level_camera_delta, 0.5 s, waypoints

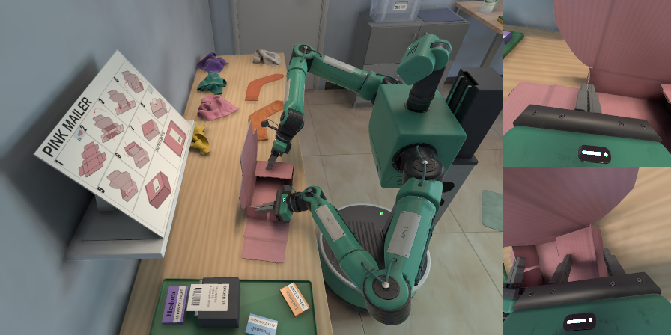R 34 849 893, -42 88 -21, 16 30 94, 61. L -14 867 671, -90 41 15, 17 0 99, 2. Base. Camera 1734, -3 70 72, 100 5 0

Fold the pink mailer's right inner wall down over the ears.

R499544498539500492493 L498508498501500501498
